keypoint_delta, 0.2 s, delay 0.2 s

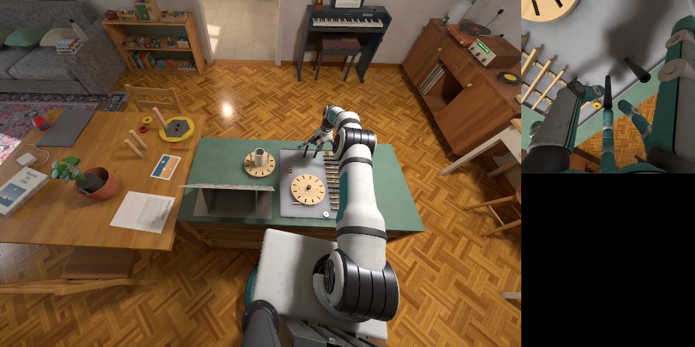R 340 881 711, 0 100 0, 19 0 98, 32, tips 0 -22 147, 112 -36 130, 15 20 147, -14 20 147, -113 -37 129. Base. Camera 995, 0 86 51, 100 0 0

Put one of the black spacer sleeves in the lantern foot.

R500500500503500515497500485t500508500i502499498m494493500r505494500l500500500
